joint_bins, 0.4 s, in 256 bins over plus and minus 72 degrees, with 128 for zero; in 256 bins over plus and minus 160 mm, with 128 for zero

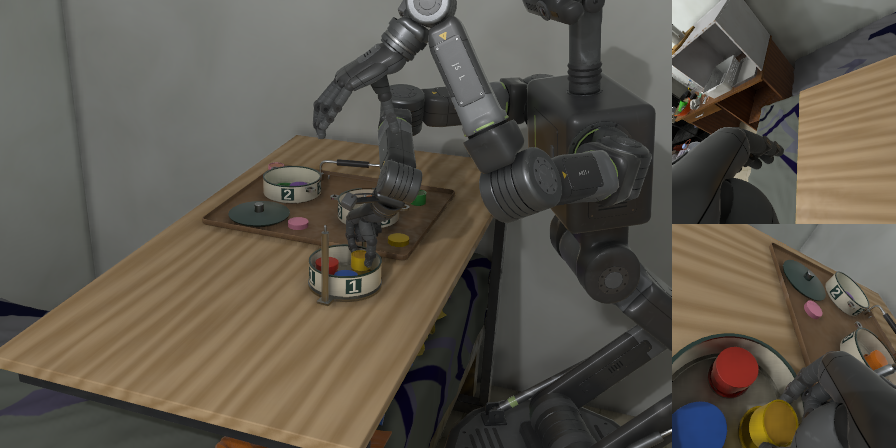R joints 96 -4 -100 80 71 -111 146, 480 31 54, 0 1 -100, 44 -90 -1, 24, tips 17 19 124, 16 70 125, 7 45 62, -10 43 56, -22 42 51. L joints 107 43 -40 83 64 -116 26, 525 319 424, 0 0 -100, -100 0 0, 96, tips 15 12 123, 21 -106 124, 4 -106 125, -13 -107 122, -28 -104 102. Torso joints 214. Base. Camera 672 1602 832, -8 -91 -41, -100 9 1

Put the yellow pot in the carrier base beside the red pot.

125 128 126 127 126 130 129 23 127 128 129 128 128 128 128 128 128 128 128 128 128 128 128 128 128 128 128 128 128 128 255 128 128 128 128 128 128 128 128 128 128 128 128 128 128 128 128 128 128 128
